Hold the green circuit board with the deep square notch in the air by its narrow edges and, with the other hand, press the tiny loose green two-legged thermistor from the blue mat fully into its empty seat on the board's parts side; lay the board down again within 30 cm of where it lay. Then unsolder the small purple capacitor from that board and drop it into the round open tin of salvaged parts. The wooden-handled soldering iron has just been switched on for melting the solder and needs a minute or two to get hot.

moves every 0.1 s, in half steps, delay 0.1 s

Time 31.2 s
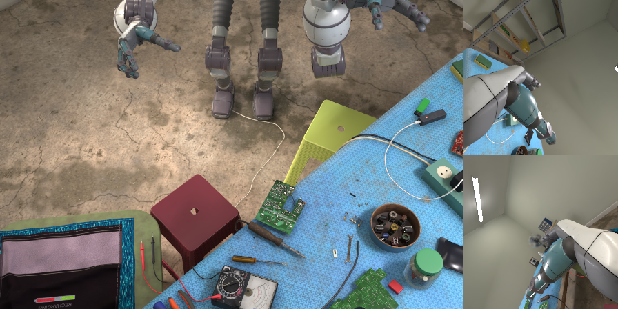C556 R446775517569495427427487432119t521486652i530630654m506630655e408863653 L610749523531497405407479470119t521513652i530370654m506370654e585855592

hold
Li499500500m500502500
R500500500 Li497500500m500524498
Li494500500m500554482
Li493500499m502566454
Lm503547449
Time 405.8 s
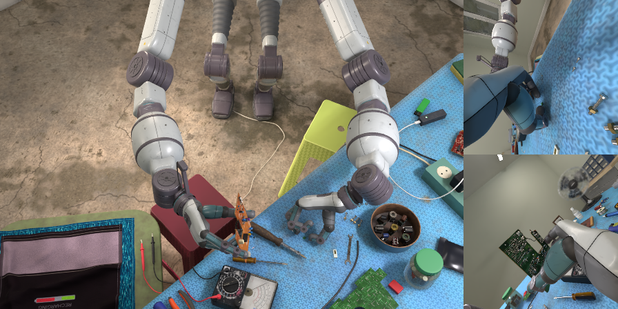C556 R508808401598507482484479403069t521495654i521619655m508549633e435822546 L547847416469574441589500454010t524464633i526420635m508446593e603816541

Li501505500
Li500505500
Lt500499500i500505500
Lt500498500i501505500
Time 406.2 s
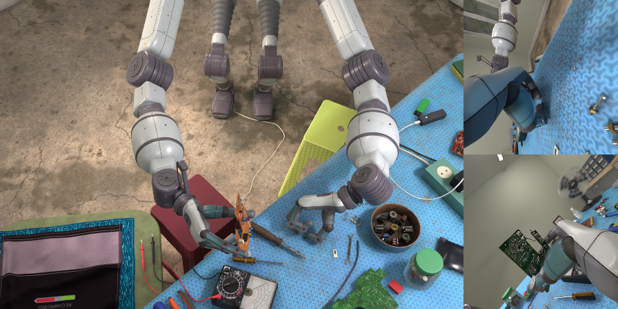C556 R508808401598507482484479403069t521495654i521619655m508549633e435822546 L547847416469574441589500454004t524460633i527426635m508446593e603816541

Lt500496500i501505500
Lt500496500i501505500
Lt500496500i500505500
Lt500496500i500504500
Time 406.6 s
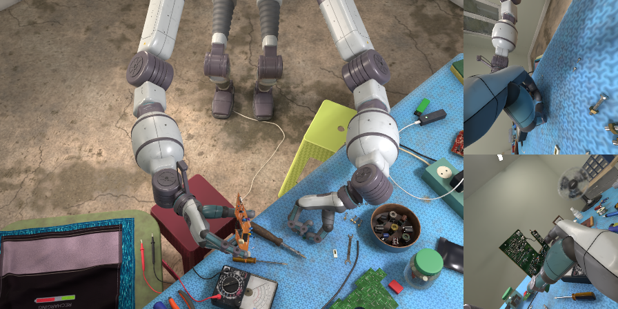C556 R508808401598507482484479403069t521495654i521619655m508549633e435822546 L547847416469574441589500454000t524456633i528432635m508446593e603816541

Lt500496500
Lt500500499i500501500
Lt500498498i500503498m500500498
Li501504498m500501496
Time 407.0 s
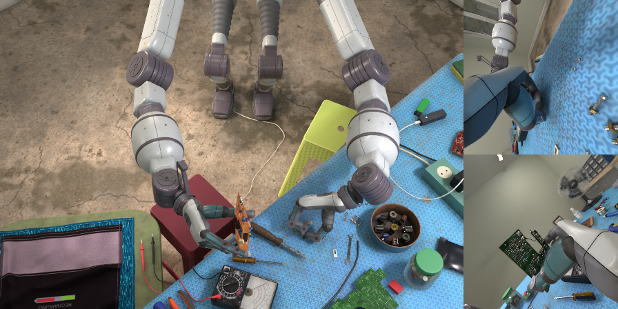C556 R508808401598507482484479403069t521495654i521619655m508549633e435822546 L547846416469574441589500454000t524455633i528433636m508446593e603816541

L500504498t501497499
Lm500500496
Lm500500496
Lm500500496
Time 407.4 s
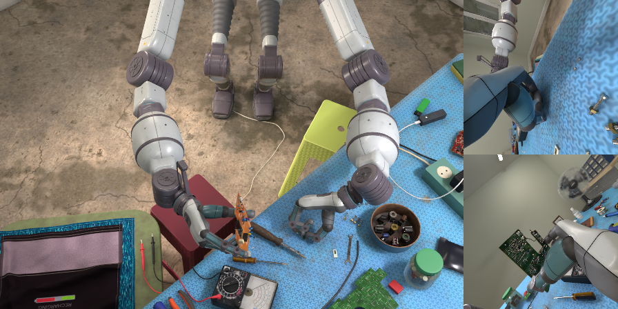C556 R508808401598507482484479403069t521495654i521619655m508549633e435822546 L547846416469574441589500454000t525455633i528434636m509446588e603816541

Lm500500496
hold
Lm500500497
hold
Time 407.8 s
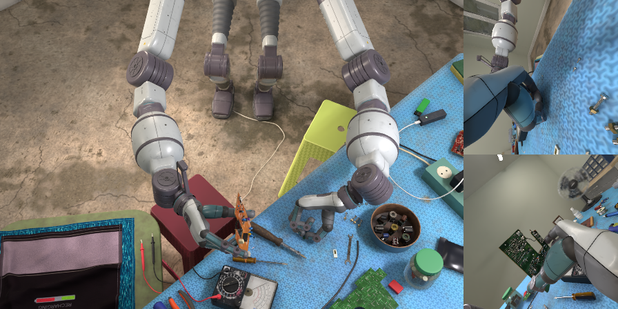C556 R508808401598507482484479403069t521495654i521619655m508549633e435822546 L547846416469574441589500454000t525455633i528434636m509446583e603816541

Lt500497499m500499498
hold
hold
L500500500
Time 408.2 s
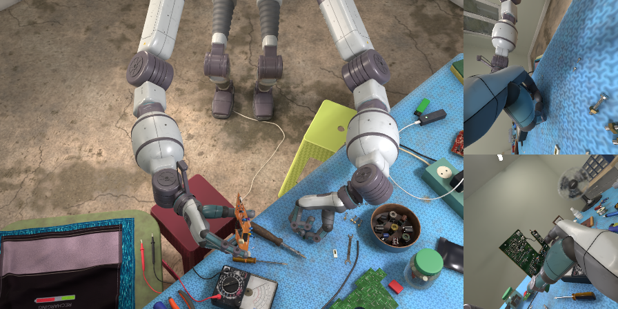C556 R508808401598507482484479403069t521495654i521619655m508549633e435822546 L547846416469574441589500454000t524455633i528434636m509445581e603816541

L500496500500498500500
L502490502504492499500
L501484504509486497500t500498499i500503499m500500501
L501484506511478496500m500500502
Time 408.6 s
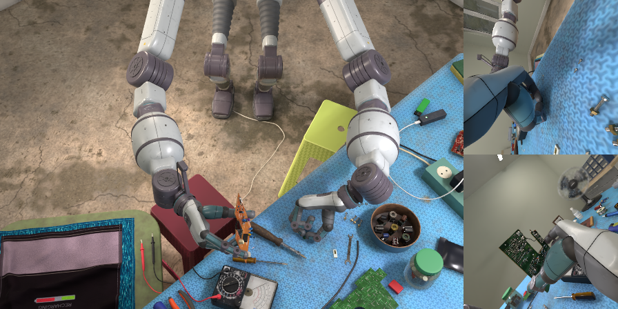C556 R508808401598507482484479403069t521495654i521619655m508549633e435822546 L548845416472576441590501457000t524455633i528434636m509445581e604816541

L501490506515470495500m500500503
L503494507519468495500
L505496507520470500500
L505498507520470502500
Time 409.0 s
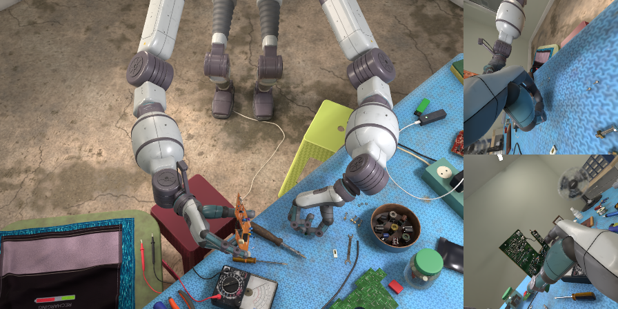C556 R508808401598507482484479403069t521495654i521619655m508549633e435822546 L549844418486583447597502477000t524455633i528434636m509445584e608816542

L505500507522470502500
L505498505522472502500
L505498505522472502500
L505498505522470502500e505486497
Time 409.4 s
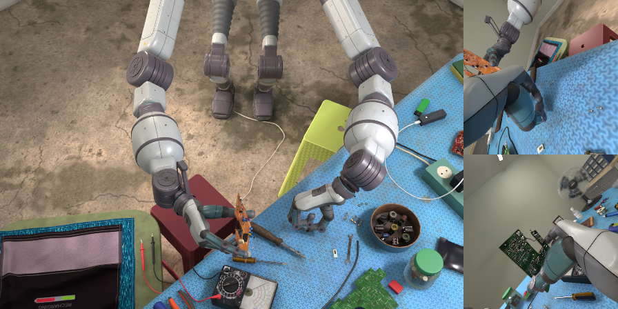C556 R508808401598507482484479403069t521495654i521619655m508549633e435822546 L550844420495591459600505499000t524455633i528434636m509445584e608815542

L507498505522470502500
L507498505522470502500
L505500507522472504500
L505500505522472502500
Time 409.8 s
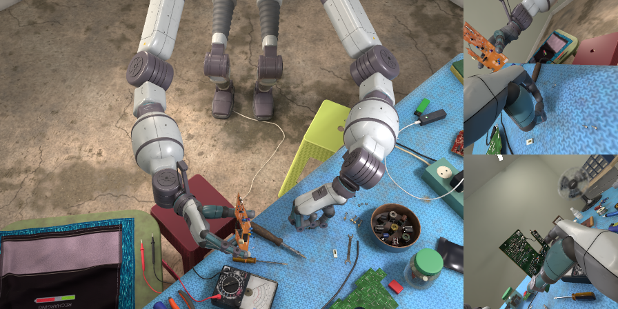C556 R508808401598507482484479403069t521495654i521619655m508549633e435822546 L552844422500597476597505524000t524455633i528434636m509445584e609812542

L507500505522470502500
L507498505522470502500
L509500506522472504500
L507500505521474510500
